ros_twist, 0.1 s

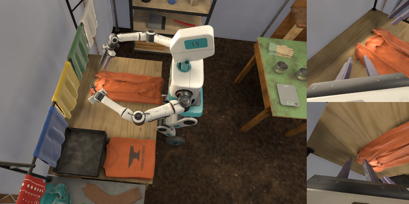R 705 -165 878, 38 45 -81, -68 73 9, 44. L 705 131 877, 37 -44 -81, -68 -73 9, 44. Base. Camera 264 866 2304, -1 -46 -89, -99 -9 6

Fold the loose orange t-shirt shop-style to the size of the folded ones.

right_twist: {linear: {x: 0.005, y: -0.003, z: -0.001}, angular: {x: 0.00, y: 0.00, z: 0.00}}
right_gripper: {position: 0.044}
left_twist: {linear: {x: 0.011, y: -0.004, z: 0.002}, angular: {x: -0.01, y: -0.02, z: 0.03}}
left_gripper: {position: 0.044}
cmd_vel: {linear: {x: 0.000, y: 0.000}, angular: {z: 0.00}}
